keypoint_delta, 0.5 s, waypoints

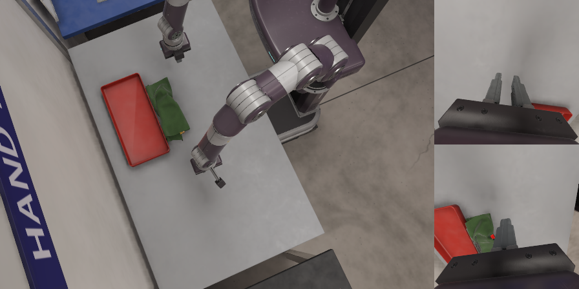R -158 1339 626, 0 100 0, 93 0 37, 0. L -50 1380 229, 0 100 1, -93 1 -38, 24. Base. Camera 1462, -1 98 22, 100 1 0

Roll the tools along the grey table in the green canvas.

R435542460481499492520499508 L430511582500500501500500500 B500500500
